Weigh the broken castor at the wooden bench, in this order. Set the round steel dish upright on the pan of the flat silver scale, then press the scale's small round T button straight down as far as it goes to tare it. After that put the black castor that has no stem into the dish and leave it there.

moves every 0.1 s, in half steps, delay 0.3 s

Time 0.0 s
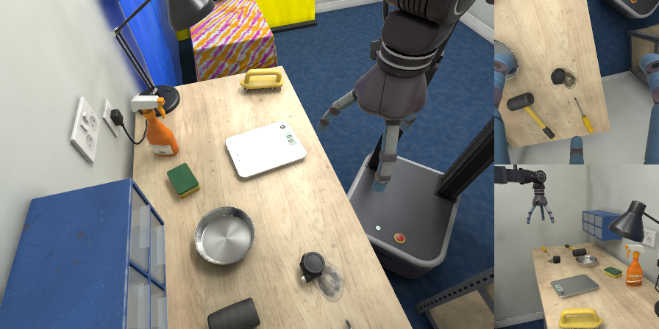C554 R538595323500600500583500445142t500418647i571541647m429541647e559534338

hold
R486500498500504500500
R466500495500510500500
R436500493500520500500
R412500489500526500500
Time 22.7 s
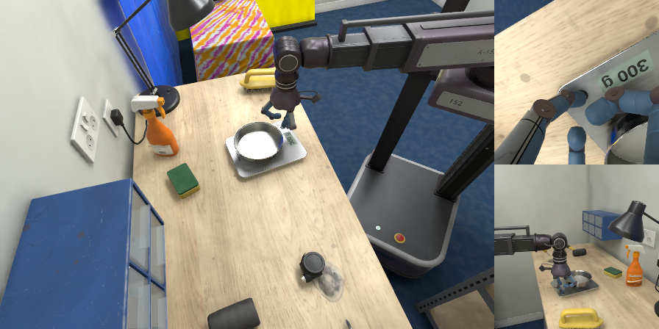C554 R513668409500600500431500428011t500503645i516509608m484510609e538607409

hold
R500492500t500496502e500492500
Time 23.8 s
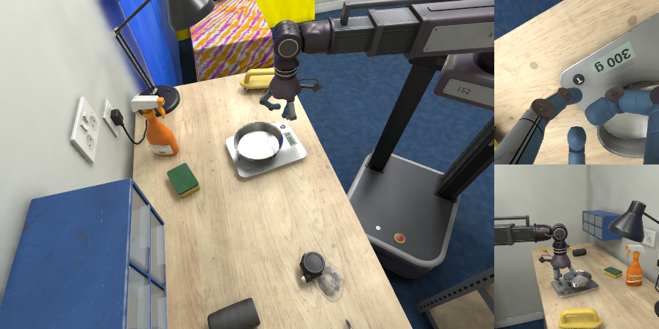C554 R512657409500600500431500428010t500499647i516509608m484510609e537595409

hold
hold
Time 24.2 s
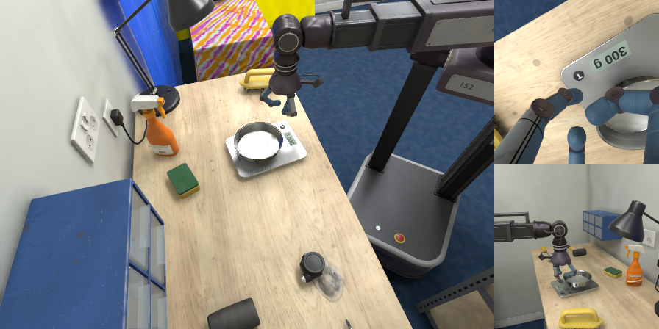C554 R512654409500600500431500428009t500500647i516509608m484510609e537593409

Rt500455508i527515536m473515536
Rt500435502i547527535m454527535
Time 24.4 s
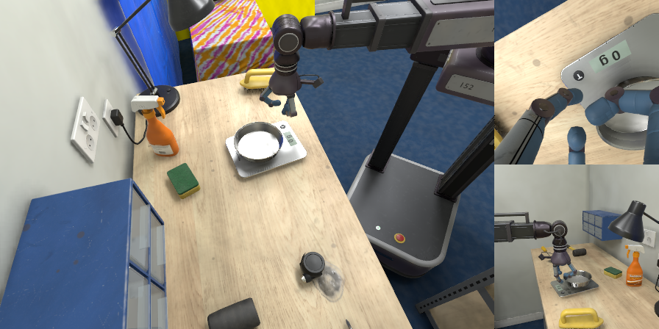C554 R512654409500600500431500428009t500500647i516509608m484510609e537593409

Rt500442495i544526520m456525520
hold
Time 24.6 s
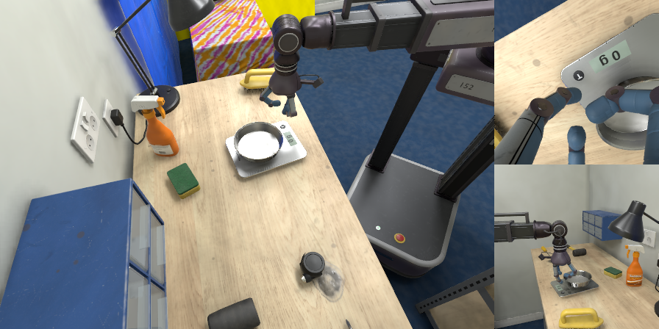C554 R512654409500600500431500428014t500494649i517510613m482510613e537593409

Rt500481494i515508498m486508498
hold
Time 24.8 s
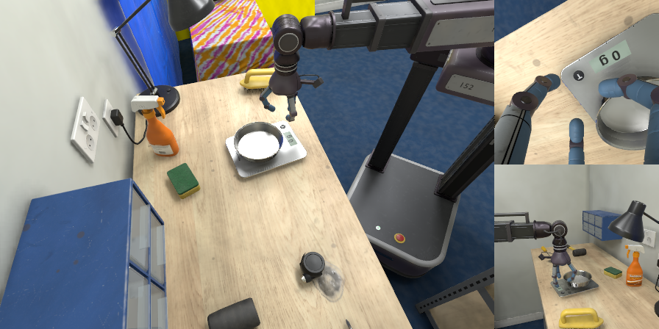C554 R512654409500600500431500428072t500458655i539522643m461523643e537593409

Ri504502499
R500500490t500504499i495497500m504498500
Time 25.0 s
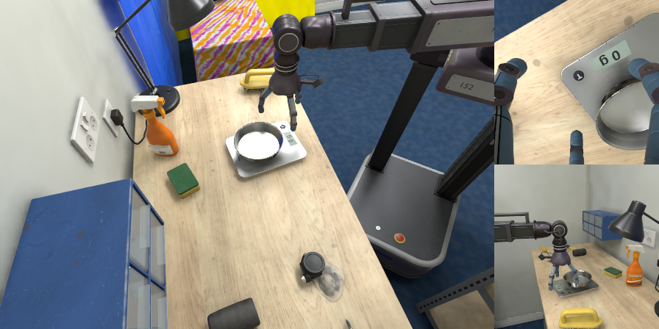C554 R512654409500600500431500428132t500426650i564537648m436537648e537593409

R502500468500498500500t500511500i489494500m510495500
R503500438t500512500m510494500
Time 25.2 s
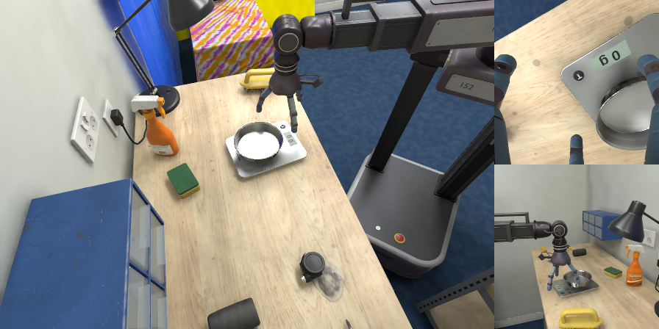C554 R512654409500600500431500428142t500420648i570540647m431540647e537593409

R505500410500496500500t500510499i491495499m509495499
R508500390500496502500t500507499i490495499m509495499
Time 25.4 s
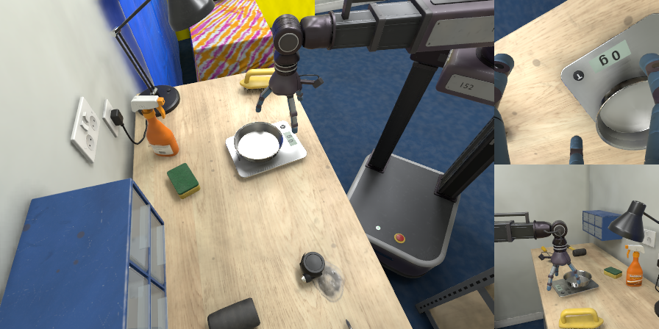C554 R512654409500600500431500428142t500419647i570540647m431540647e537593409

R508500378500494502500t500505500i490494500m510494500
R510498370t500505500i489494500m510494500
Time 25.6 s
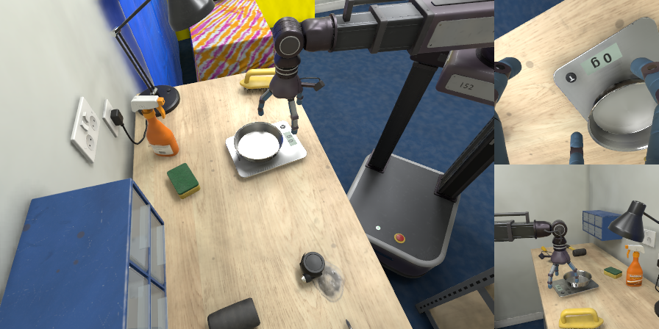C554 R513654404500600501432501427126t500428647i561535647m439535647e538593405

R508500368498494500500t500506500i490494500m510494500
R508500368498494500500t500508500i495497500m504498500
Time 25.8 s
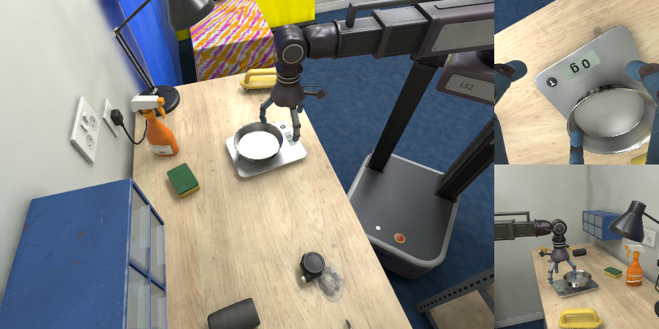C554 R513654395500600501433501426115t500433647i556532646m444533647e538593397

R508500370498494500500t500509500i496498500m504498500
R510500368498494502500t500509500
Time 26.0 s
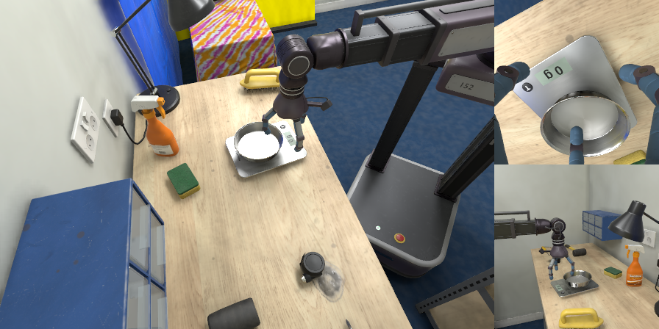C554 R514654383499600501434500425104t500436647i550529646m450529647e539593387

R510500368t500499500i494497500m506497500
R510500368498494500500t500498500i499500500m501499500
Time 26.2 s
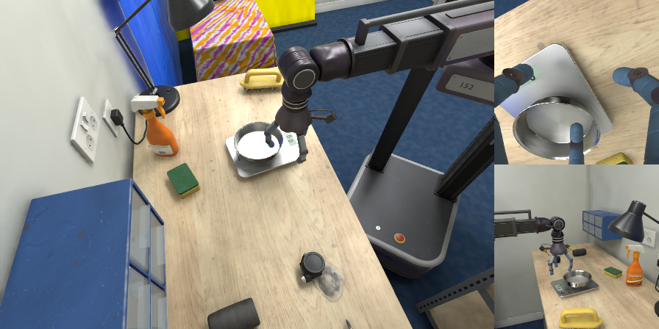C554 R514654371499600501435500424093t500441647i545526646m454526646e539593377

R508500370498494500500t500502500
R508500370498494500500t500506500i495497500m505497500
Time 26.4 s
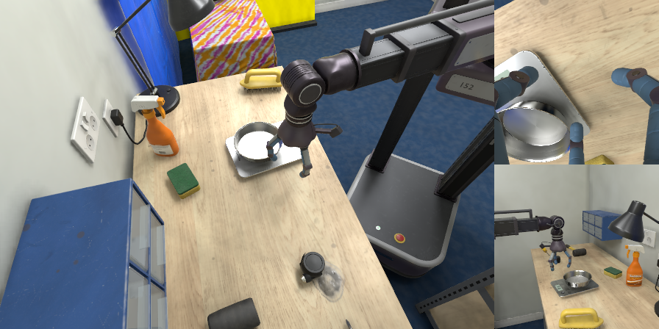C554 R515654359499600501437500423088t500446647i544525646m455526647e539593367

R510498368498494500500t500502500i501500500m499500500
R510498368498494500500t500502500m499501500
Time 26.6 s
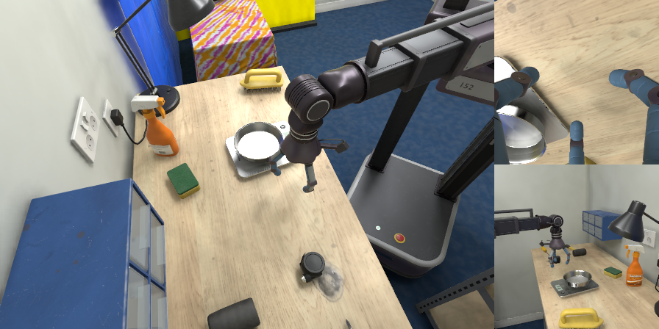C554 R516654347498600500438499422085t500445647i541524646m458524647e540593357

R510500368498494500500
R508500374i502501500
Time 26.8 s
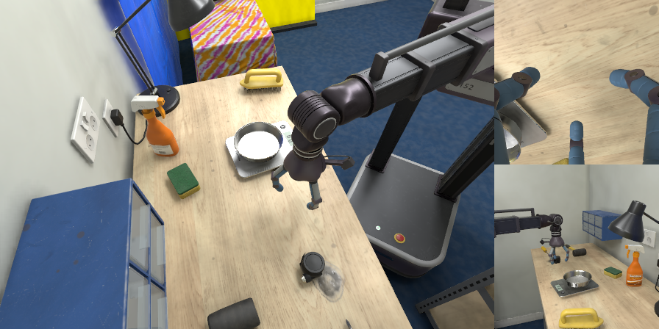C554 R516654336498600500439499421083t500448647i542524646m458524647e540593347

R508500384496496500500
R507500404496496500500
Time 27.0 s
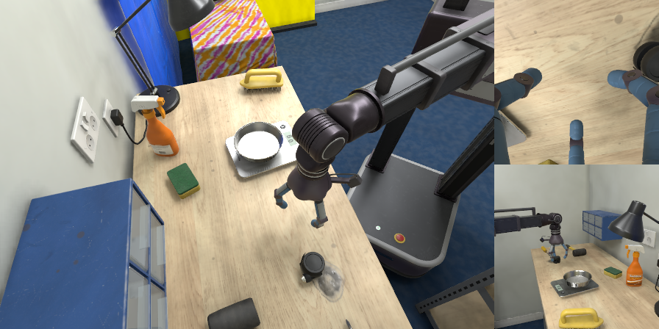C554 R517654324498600500441499419082t500449647i541524646m458524647e540593337

R507500426
R505500452
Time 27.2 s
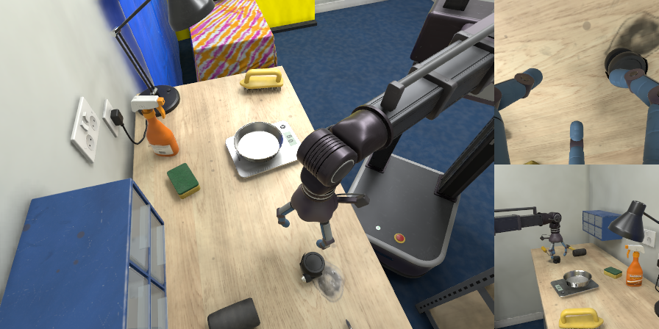C554 R518654312498600499442499419083t500450647i542524646m457525647e540593327

R502500474500498500500
hold
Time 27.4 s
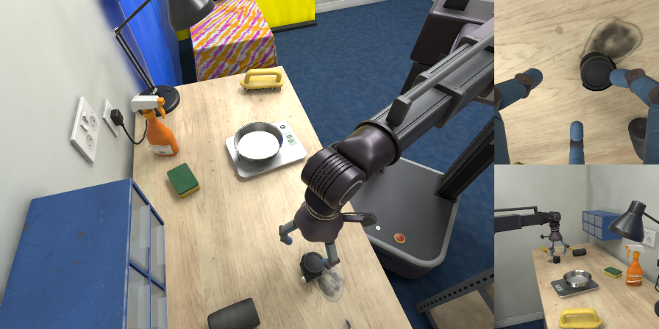C554 R519654302498600498443498418084t500450647i543525646m457525647e540593319

hold
hold
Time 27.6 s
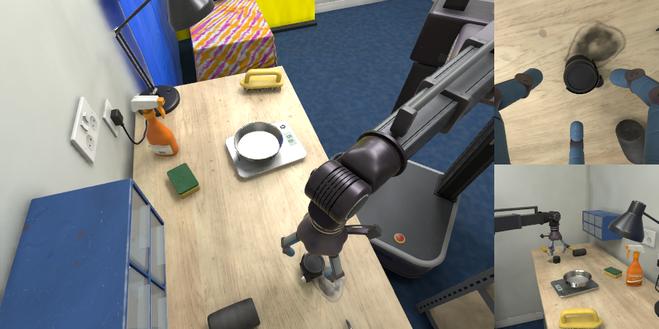C554 R519654297498600498443497418084t500450647i543525646m457525647e540593314

R498504502
R498516500e500516502
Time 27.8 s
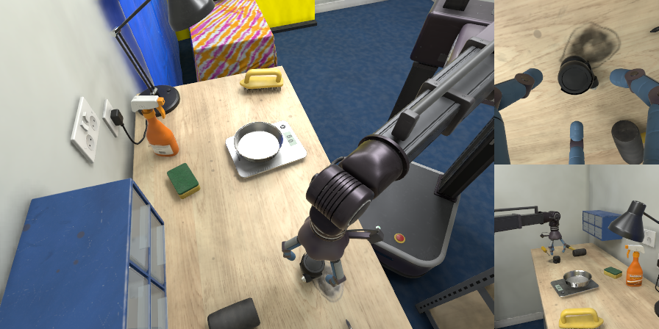C554 R519654296498600498444498417084t500450647i543525646m457525647e540593313

R500534500e502534502
R500550500e502546500
R500560500e502554500
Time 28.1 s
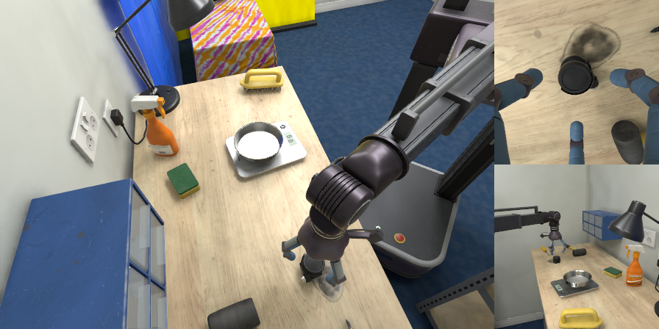C554 R519654296498600498444498417084t500450647i543525646m457525647e540593313

R500560500e502554500
R500550500e502550502
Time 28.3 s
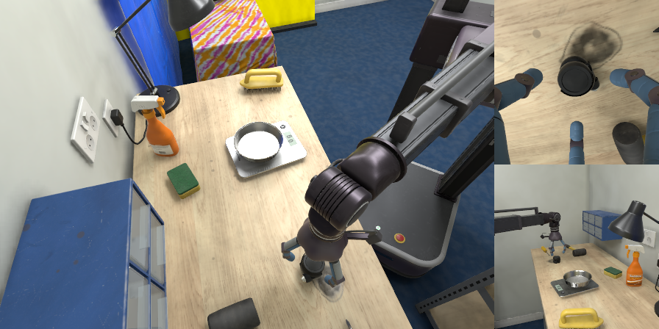C554 R519657296498600498444497417084t500450647i543525646m457525647e540595313

R500532500e502534502
R500514500
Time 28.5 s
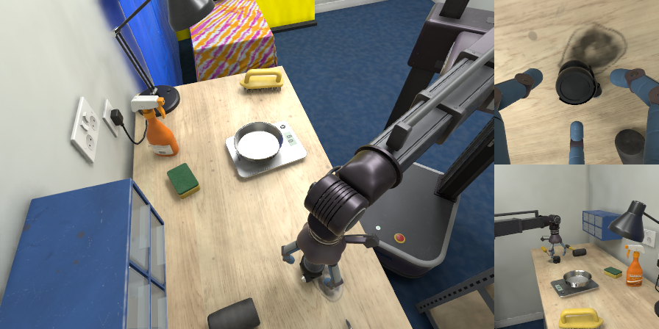C554 R519662296498600498444498417084t500450647i543525646m457525647e540600313

hold
hold
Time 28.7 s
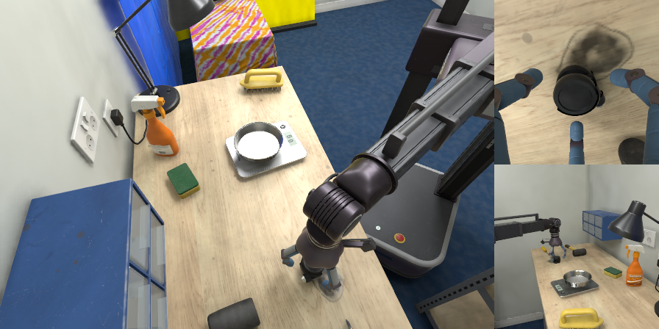C554 R519667296498600498444498417084t500450647i543525646m457525647e540605313

Rt500504500i497498500m503498500
Rt500509500i492495500m508495500
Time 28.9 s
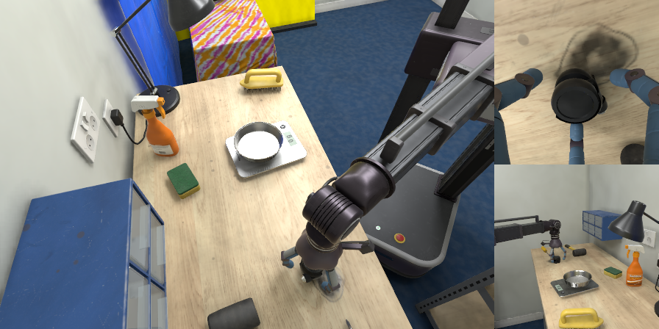C554 R519669296498600498444498417084t500450647i543525646m457525647e540607313

Rt500512500i490494500m510494500
Rt500512500i490494500m510494500
Rt500512500i490494500m510494500
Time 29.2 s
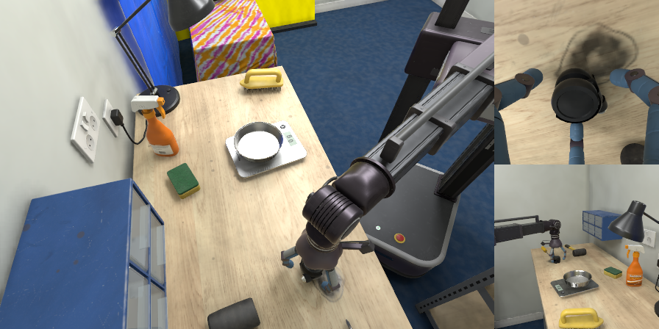C554 R519668296498600498444497417083t500450647i543525646m457525647e540607313

Rt500512500i490494500m510494500
Rt500503499i497498499m503498499
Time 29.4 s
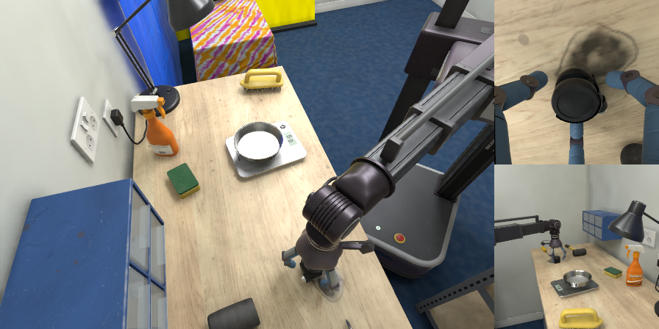C554 R519668296498600498444497417069t500457647i537521647m463521647e540607313

Rt500506498i491495497m508495497
Rt500511495i484491493m516491493
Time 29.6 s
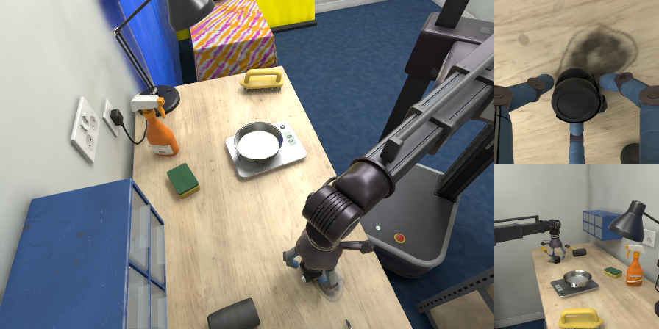C554 R519668296498600498444497417056t500465647i531518647m468518647e540607313

Rt500515495i481490492m519489492
Rt500513495
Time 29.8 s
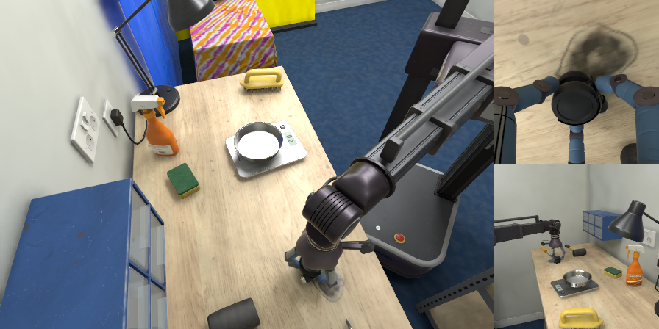C554 R519668296498600498444497417048t500469647i528516647m472516647e540607313

Rt500511496m519490492
hold
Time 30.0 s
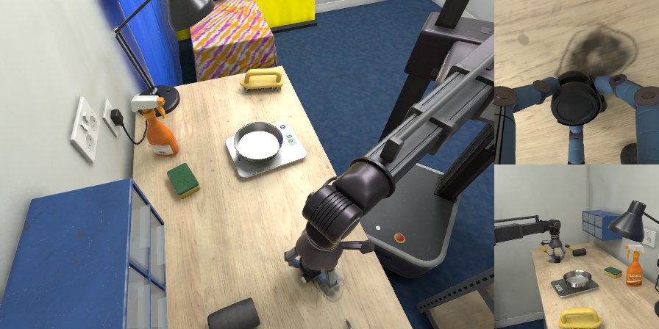C554 R519668296498600498444497417045t500470646i527515646m472515646e540607313

hold
R500498500
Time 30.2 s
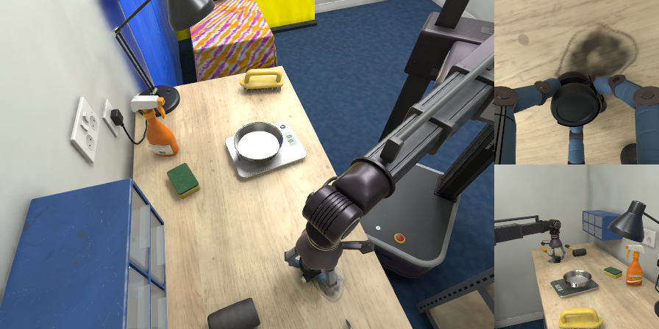C554 R519668296498600498444498417044t500472645i526515645m473515646e540607313

R500488500e502488502
R500472500e502472502
R500452500e502458502
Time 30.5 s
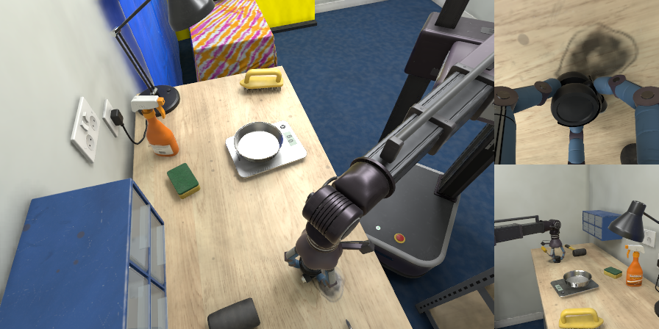C554 R519668296498600498444498417044t500472645i526515645m473515646e540607313

R500436500e502448502
R500432500e502446502
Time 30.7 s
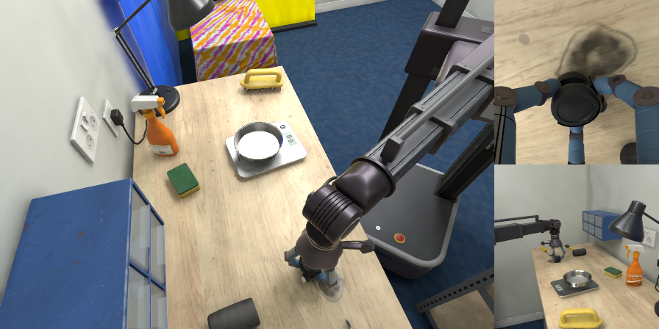C554 R519667296498600498444498417044t500472645i526515645m473515646e540606313

R500432500e502446502
R500434500i482492493m519490492e502446502
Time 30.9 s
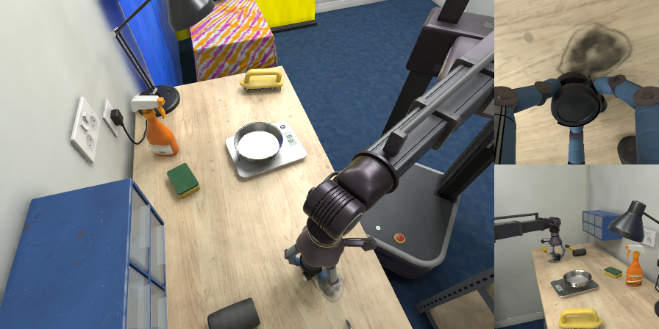C554 R519663296498600498444498417044t500472645i526515645m473515646e540603313

R500444500e502446500
hold
